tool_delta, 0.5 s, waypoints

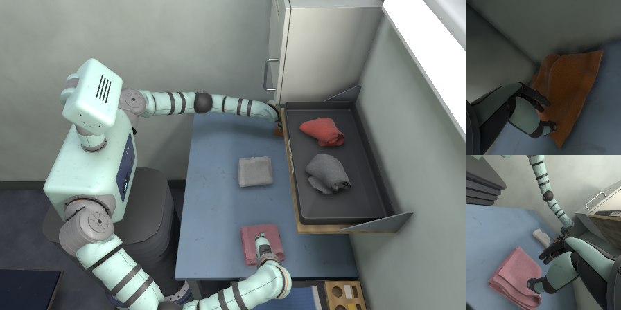R 61 946 387, -1 96 27, -4 -27 96, 40, tips 13 13 104, 18 65 105, 3 66 105. L 206 1034 1018, 4 100 5, -55 6 -83, 29, tips 11 -18 104, 20 -59 108, 1 -60 107. Base. Camera 1072, -2 77 63, 100 2 0

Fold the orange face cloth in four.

R500500500500500500501t500500500i500501500m500500500 L491504503495498469510t502503501i498494498m502495498 B500500500
